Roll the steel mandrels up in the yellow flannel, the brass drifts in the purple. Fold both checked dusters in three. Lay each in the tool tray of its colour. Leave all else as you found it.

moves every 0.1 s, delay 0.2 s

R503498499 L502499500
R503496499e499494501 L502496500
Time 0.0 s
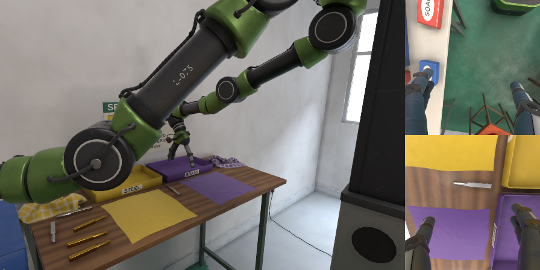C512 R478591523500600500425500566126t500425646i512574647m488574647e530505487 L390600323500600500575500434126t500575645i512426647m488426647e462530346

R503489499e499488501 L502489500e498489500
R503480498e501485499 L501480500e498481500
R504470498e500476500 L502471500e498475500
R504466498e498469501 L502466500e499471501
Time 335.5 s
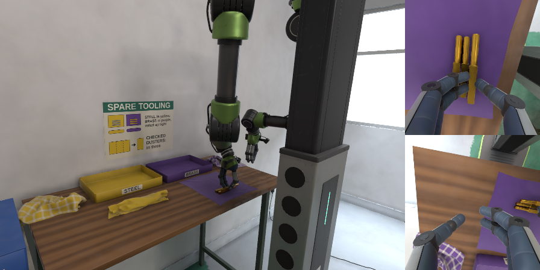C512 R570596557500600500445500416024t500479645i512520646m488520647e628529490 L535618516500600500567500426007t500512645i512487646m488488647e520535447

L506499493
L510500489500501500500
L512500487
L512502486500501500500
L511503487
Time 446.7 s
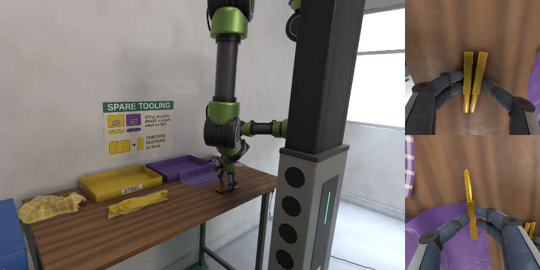C512 R539611567500600500555500417007t500487644i512512646m488512646e614534501 L533622522500600500447500585030t500524645i512477646m488477646e517535431

Lt500501500m500505500
Lt500498500i500502500m500501500
Rt500520491 Lt500490497i500508498m500506498
Lt500484494i500513496m500511496
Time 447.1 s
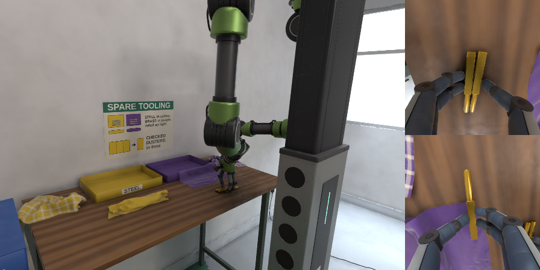C512 R539611567500600501555500417007t500487644i512512646m488512646e614534501 L533622522500600500447500585028t500524645i512477647m488480647e517535431

Lt500484494i500513496m500513495
hold
Lm500513496
hold
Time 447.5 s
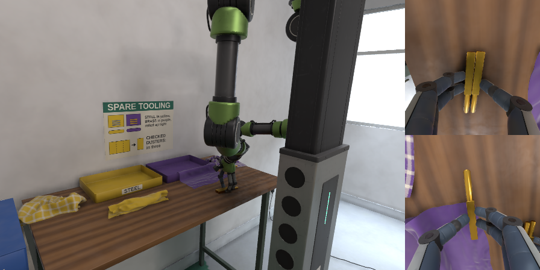C512 R539611567500600500555500417007t500487644i512511646m488511646e614534501 L533622522500600500447500585022t500520644i512481646m488481646e517535431

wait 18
Li500513495
hold
hold
Li500512496
Rt500520491i500479489
hold
hold
hold
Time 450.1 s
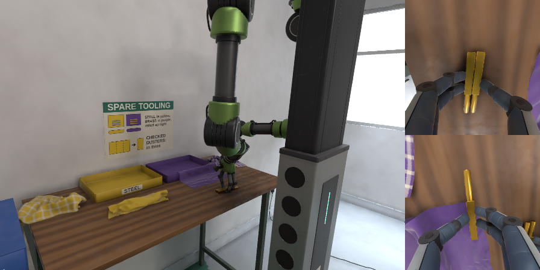C512 R539611567500600501555500417007t500487644i512511646m488511646e614534501 L533622522500600500447500585022t500520644i512481646m488481646e517535431

hold
hold
hold
Li500513496
hold
hold
hold
Lm500513495
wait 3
Li500513495
hold
hold
Lt500486496
hold
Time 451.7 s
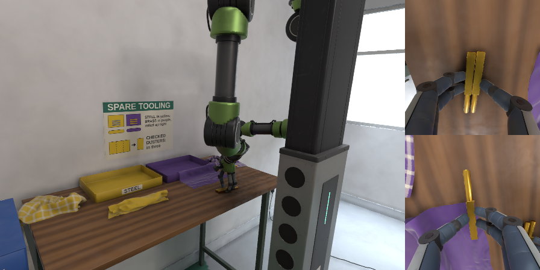C512 R539611567500600500555500417007t500487644i512511646m488511646e614534501 L533623522500600500447500585022t500520644i512482646m488481646e517535431

hold
L500499500t500486495
L499498501
L497496503500499500500m500512496
L496495504
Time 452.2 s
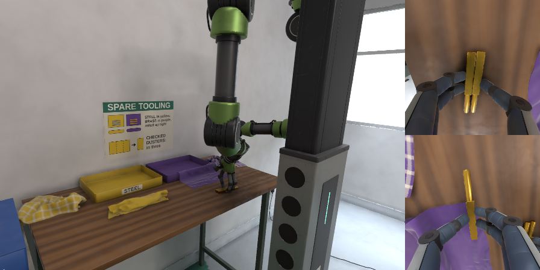C512 R539611567500600501555500417007t500487644i512511646m488511646e614534501 L533622522500600500447500585022t500520645i512482646m488481646e517535431

L496493505500498500500
L496493504
L496494504501498500500
L497495503
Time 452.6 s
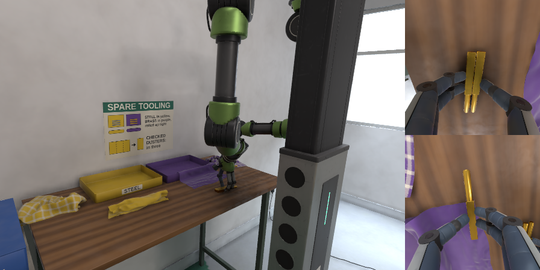C512 R539611567500600500555500417007t500487644i512511646m488511646e614534501 L532621523500600500446500584022t500520645i512482646m488481646e518535432

L498496503
L498496502500499500500
hold
hold
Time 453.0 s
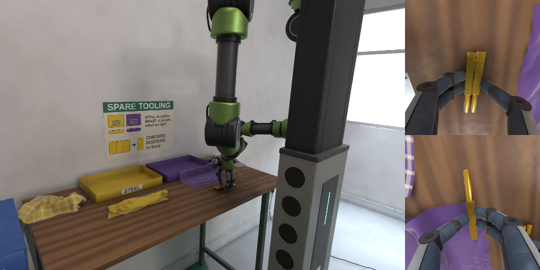C512 R539611567500600500555500417007t500487644i512511646m488511646e614534501 L531620525500600500445500583022t500520645i512482646m488481646e518535432

hold
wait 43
L497498503
L493497508500499500500
L486496516500498500500
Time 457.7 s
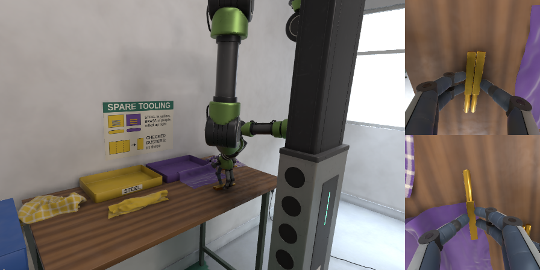C512 R539611567500600500555500417007t500487644i512511646m488511646e614534501 L531620525500600500444500583022t500520645i512482646m488481646e518535432

L481495521500497500500
L478495526501496500500
L477496527500496500500
L477496528500495500500
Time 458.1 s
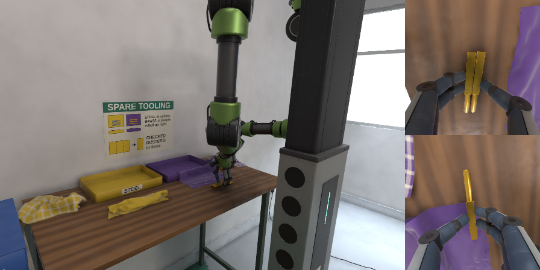C512 R539611567500600501555500417007t500487644i512511646m488511646e614534501 L526619530500600500442500582022t500520645i512482646m488481646e519535437

L476497528500495501500
L475498529501495501500
L475499530501495501500
L475500529500495500500
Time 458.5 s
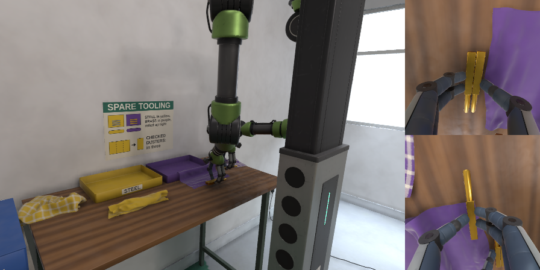C512 R539611567500600500555500417007t500487644i512511646m488511646e614534501 L518618541500600500438500578022t500520645i512482646m488481646e520535446

L476500528500495500500
L480502522500496500500
L485504516
L491507510
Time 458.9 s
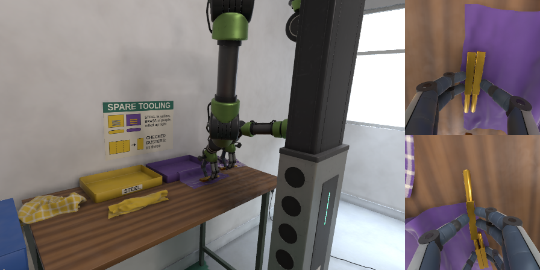C512 R539611567500600500555500417007t500487644i512511646m488511646e614534501 L511619549501600499434501575022t500520645i512482646m488481646e520533456

L495508505
hold
L499503500t500484494i500512496
L500500500
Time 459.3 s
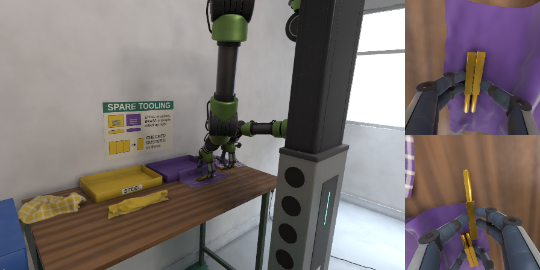C512 R539611567500600500555500417007t500487644i512511646m488511646e614534501 L508622553500600500433501574022t500520645i512482646m488481646e519532460

hold
hold
hold
hold
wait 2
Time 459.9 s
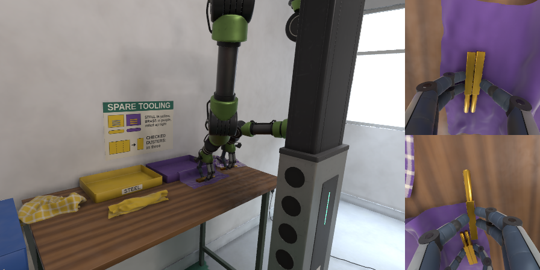C512 R539611567500600500555500417007t500487644i512511646m488511646e614534501 L508622553500600500433500574022t500520645i512481646m488481646e519532461

hold
Lt500486495i500511497m500510497
Lt500495498i500503499m500503499
Lt500504500i500495500m500495500
Lt500508501i500492500m500492500
Lt500508501i500492500m500492500
Lm500495500
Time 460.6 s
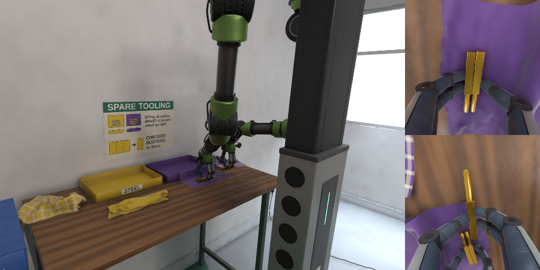C512 R539611567500600500555500417007t500487644i512511646m488511646e614534501 L508622553500600500433500574033t500525645i512476646m488476646e519532461

Lt500502500i500498500m500498500
hold
Lt500499500
hold
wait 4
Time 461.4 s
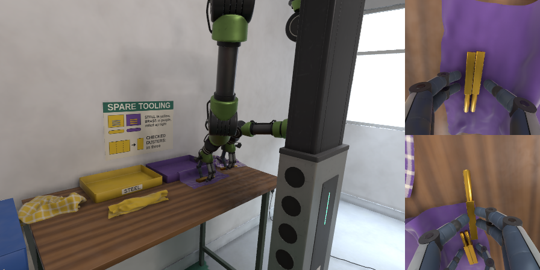C512 R539611567500600500555500417007t500487644i512511646m488511646e614534501 L508622553500600500433500574038t500528646i512472646m488473646e519532461

L499499498
hold
hold
L500499499
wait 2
R498500498 L501492499
R494501497 L500486498
R490502495500499500500 L500479495500499500500
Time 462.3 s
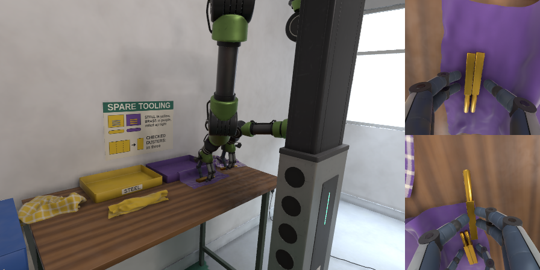C512 R539611567500600500555500417007t500487644i512511646m488511646e614534501 L508622553500600500433500574038t500528646i512472646m488473646e519532460

R487502494 L498476492500498500500
R485503492500498500500 L495478486500497500500
R484503490500498500500 L491483481500495500500
R484502489500497500500 L485487474500494500500
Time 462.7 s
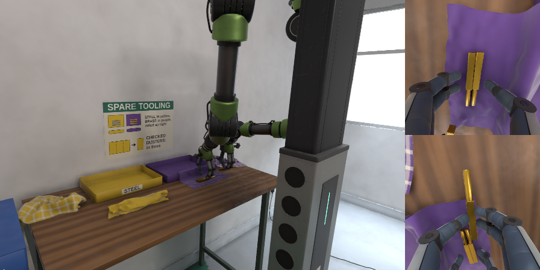C512 R535612566500600500556500417007t500487644i512511646m488511646e613534503 L507615551500600500432500573038t500528646i512472646m488473646e519534456

R484501489500497500500 L481490468500492500500
R484501489500496500500 L479491464500490500500
R485502488500496500500 L477493462500489500500
R485502488500496501500 L478494464500488501500
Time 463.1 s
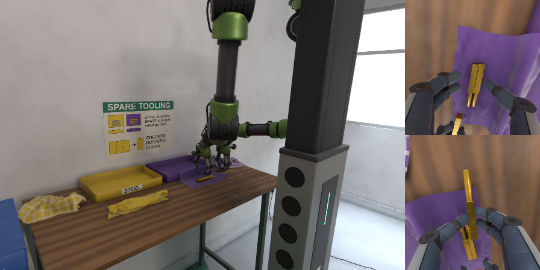C512 R530613564500600500559500419007t500487644i512511646m488511646e611535505 L502612544501600500427500568038t500528646i512472646m488473646e519535447

R485502488500496501500 L479496466500488501500
R485502488 L483497471500488501500
R485502488499497500500 L486499475500488500500
R486502488 L488499479500488500500
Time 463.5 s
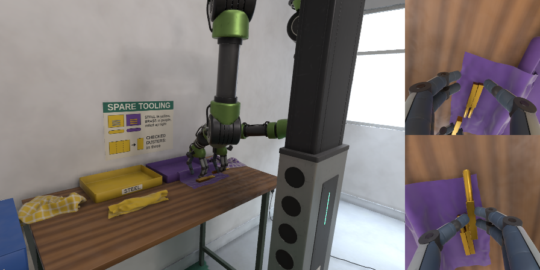C512 R525614560500600500562500422007t500487644i512511646m488511646e609535506 L495610533500600500419500558038t500528646i512472646m488473646e519535438

R486502488500498500500 L489500481499488500500
R486502488500498500500 L490499483499488500500
R485501488 L491500484500487500500
R486502488500498500500 L492500484500486500500
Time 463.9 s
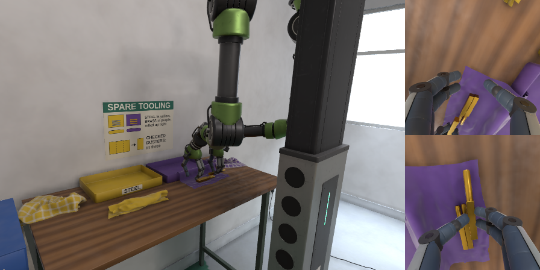C512 R520615556500600500564500423007t500487644i512511646m488511646e607535508 L490610526500600500411500546038t500528646i512472646m488473646e520535434

R486502488 L493500486500486501500
R486502488500498500500 L494499487500486501500
R486502488 L495499489500486500500
R488502488 L496499491500486500500
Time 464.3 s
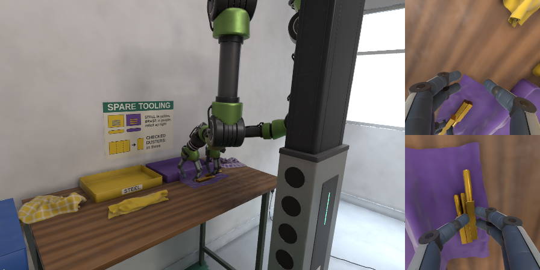C512 R515616553500600500566500424007t500487644i512511646m488511646e604535510 L488610521500600500405500531038t500528646i512472646m488473646e520535433

R490502489 L497499493499488500500
R492501491500499500500 L499499496499490500500
R494500494 L500500497500493500500
R497500496
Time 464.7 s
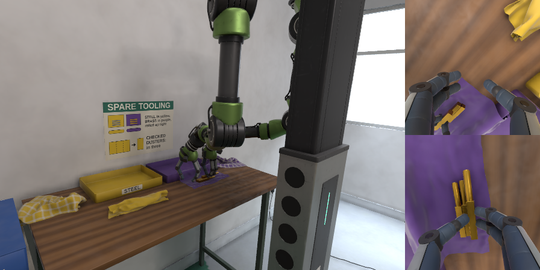C512 R512617550500600500566500425007t500487644i512511646m488511646e601535511 L487610519500600500402500519038t500528646i512472646m488473646e520535433

L500500499500498500500
hold
hold
hold
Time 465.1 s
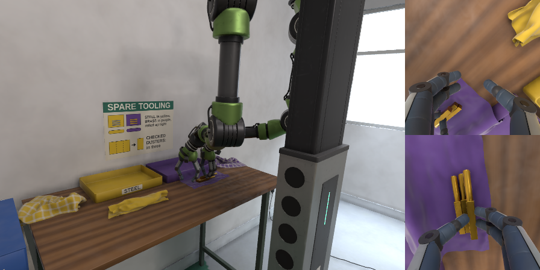C512 R510617549500600500567500425007t500487644i512511646m488511646e601535511 L486610519500600500401500514038t500528646i512472646m488473646e520535433

R501500499
R501501499 L501499499
R501502498
R501502498
R501502498500501500500
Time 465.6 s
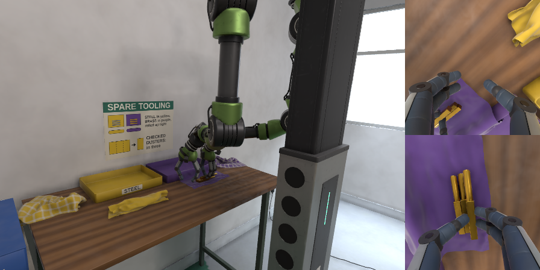C512 R510617549500600500567500425007t500487644i512511646m488511646e601535511 L486610519500600500401500514038t500528646i512472646m488473646e520535434

R501502499
hold
hold
hold
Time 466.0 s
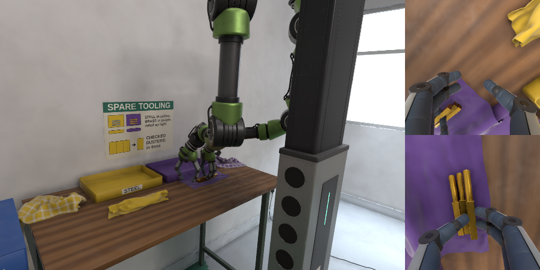C512 R511619548500600500566499425007t500487644i512511646m488511646e600535511 L486610519500600500401500514038t500528646i512472646m488473646e520535433

R501500499t500515494i500484492m500485493
Rt500505498i500494498m500495498
Rt500499500i500501500m500501500
Rt500498500i500502500m500502500
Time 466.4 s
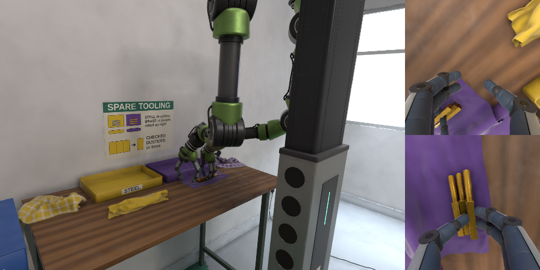C512 R511619548500600500566500425009t500485645i512511646m488512646e600535511 L486610519500600500401500514038t500528646i512472646m488473646e520535433

Rt500498500i500503500m500503500
Rt500496500i500505500m500505500
Ri500506500m500506500
Rt500497500i500505500
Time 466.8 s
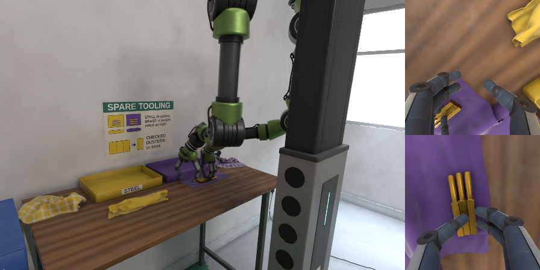C512 R511619548500600500566500425015t500483645i512514646m488515646e600535511 L486610519500600500401500514038t500528646i512472646m488473646e520535433

hold
Rt500499500
hold
Ri500501500m500501500
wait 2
R502493500500502500500t500498500i500502500m500502500 L501500500500499500500t500495500i500505500m500504500
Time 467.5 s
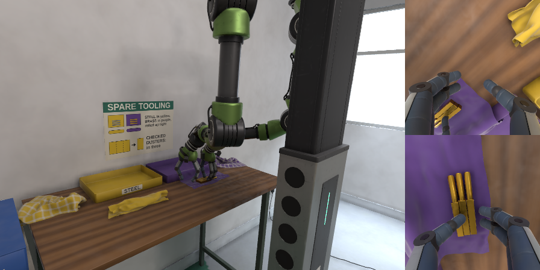C512 R511619548500600500566500425023t500480645i512520646m488520646e600535511 L486610519500600500401500514038t500528646i512472646m488473646e520535434

R504486501500504500500 L502500500500497500500
R508483503500507500500 L503499501500495500500m500504500
R510484504500510500500 L504499501500494501500i500501500m500501500
R512488505500512500500 L504499502500493501500t500493498i500504499m500505499
R512492506500513500500 L505500502500493500500t500498500i500501500m500501500
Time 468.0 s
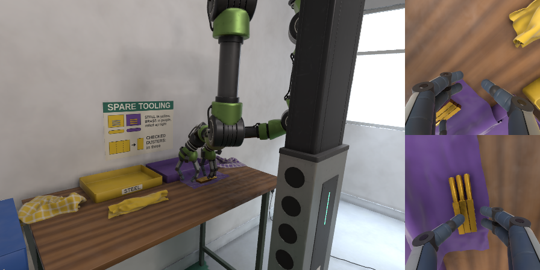C512 R512615549500600500561499421026t500478645i512522646m488522646e602535510 L487610519500600500400500510029t500523645i512477646m488476646e520535434

R512495506500513500500 L505500502500492500500t500495498i500504499m500504499
R512496506499513500500 L505501502500492500500t500503501i500500501m500500501
R512497506499514499500 L504500502500492500500
R512497506498514499500 L504500502500492500500
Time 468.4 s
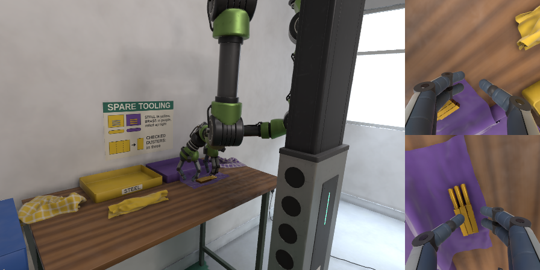C512 R516613551500600499551499414027t500478645i512522646m488522646e604535510 L488610520500600500400500503022t500519644i512480646m488479646e519535436

R512497507498514499500 L504500502500492500500
R512497507498515499500 L504501502500492500500
R512498507498515499500 L504501502500493500500
R512498507498515499500 L504501502500493500500
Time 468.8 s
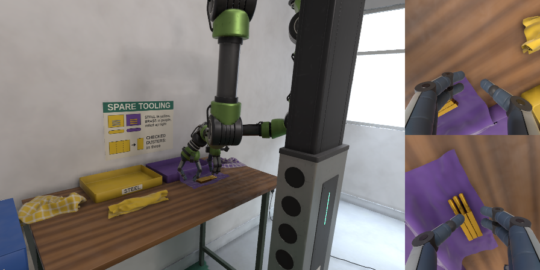C512 R520612553501600497535497406027t500478645i512522646m488522646e605535509 L489610521500600500400500493027t500522645i512479647m488478647e519535439

R512498507497514499500 L504501502500493500500
R512498507497514499500 L504501502500492500500
R511499507497514499500 L504501502500492500500
R511499507497515499500 L505501502500492500500
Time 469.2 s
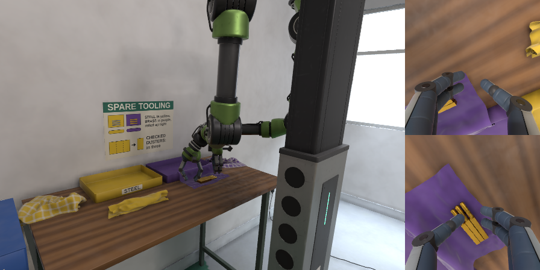C512 R523611555501600494521494402027t500478645i512522646m488522646e604535509 L490611522500600500401500486027t500522646i512479647m488478647e519535441

R511499507497515499500 L505501502500492500500
R510499506497514499500 L505501502500492500500
R510499506497514500500 L504501502500493500500
R510499506497513500500 L504501502500493500500
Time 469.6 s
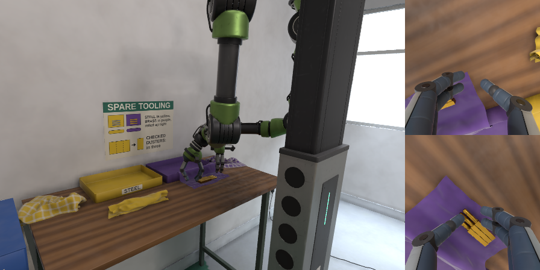C512 R527611557500600491505491401027t500478645i512522646m488522646e604535509 L492611522500600500403500477027t500522646i512479647m488478647e518535443

R510499506497514500500 L504502502500493500500
R509500506497513500500 L504501502500492500500
R508500505497513500500 L504501502500492500500
R508500505497513500500 L504501502500492500500
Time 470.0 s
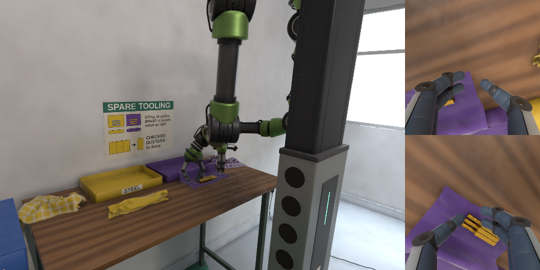C512 R529611559498599487490487401027t500478645i512522646m488522646e603535510 L493612523500600500405500469027t500522646i512479647m488478647e518535445

R508500505497513500500 L504502501500492500500
R508500505497513500500 L504502502500493500500
R508500505497513501500 L504502502500493500500
R508500505497513501500 L504502502500493500500
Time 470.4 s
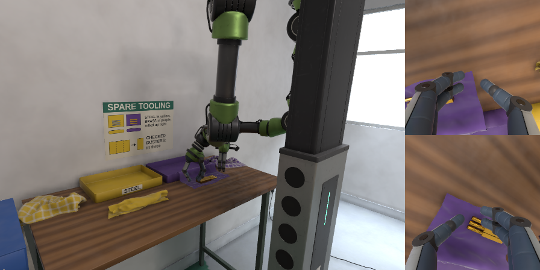C512 R532611561496599484476484404027t500478645i512522646m488522646e603535510 L494612524500600500408500461027t500522646i512479647m488478647e518535448

R508500505497514502500 L504502502500492500500
R508501504496514502500 L504502502500492500500
R507501504496514502500 L504503502500492500500
R507501504496513502500 L504504502500493500500
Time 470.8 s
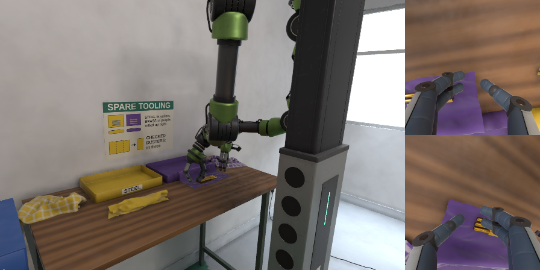C512 R534611563492598482463480409027t500478645i512522646m488522646e602535510 L495613525500600500411500454027t500522646i512479647m488478647e518534450

R507501504497514502500 L504503502500492500500
R507501504497514502500 L504504502500492500500
R507502504497514502500 L504504502500492500500
R506502504496514502500 L504504502500493500500
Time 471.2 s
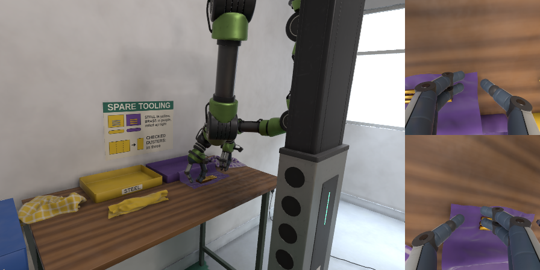C512 R536612564486597479450475417027t500478645i512522646m488522646e602535510 L496614526500600500416500446027t500522646i512479647m488478647e518534453

R506502504496514502500 L504504502500493500500
R506502504496513502500 L504503502500493499500
R505502503497512503500 L503504501500493499500
R505502502497511502500 L503503501500493500500
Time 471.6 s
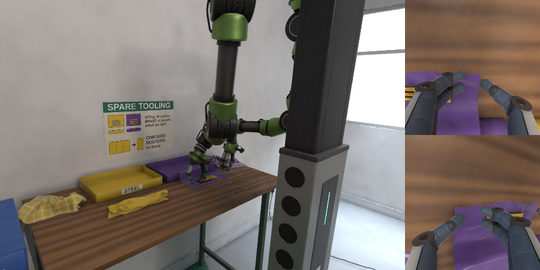C512 R538613566480595477437470428027t500478645i512522646m488522646e602535510 L498616527500600500421500439027t500522646i512479647m488478647e518533456

R504501501498509502500 L502502501500495500500
R503501500498507501500 L502501500500496500500
R501500500
hold
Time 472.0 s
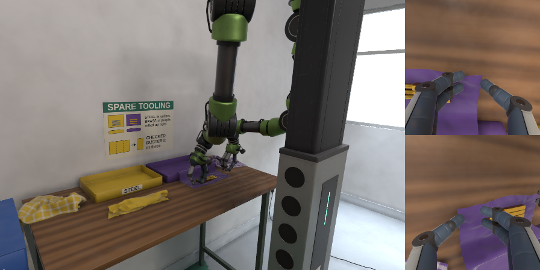C512 R539613567475594477431466436027t500478645i512522646m488522646e602535510 L498617527500600500425500434027t500522646i512479647m488478647e518533458

hold
hold
L500502500
L500504501
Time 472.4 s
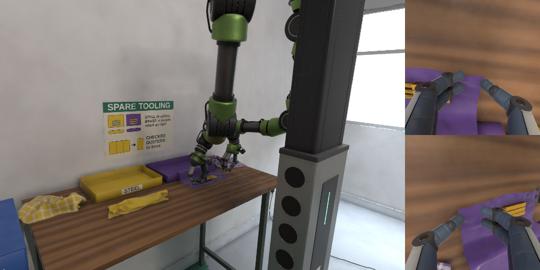C512 R539614567475594477430466438027t500478645i512522646m488522646e602535510 L498617527500600500426500433027t500522646i512479647m488478647e518533458

L500507503
L499509503
L499510503
L499510503
